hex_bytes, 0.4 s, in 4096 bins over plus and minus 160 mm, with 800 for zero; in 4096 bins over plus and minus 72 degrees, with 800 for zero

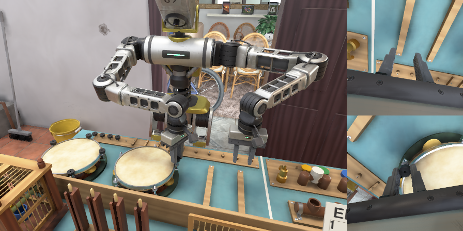R 14 511 611, 0 100 0, -66 1 -75, 22. L 235 484 570, 0 100 0, -97 0 24, 37. Base. Camera 1398, 0 48 88, 100 0 0

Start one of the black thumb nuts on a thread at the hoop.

8047FC8407FF8008C6FF8800800800800800800A98800800800
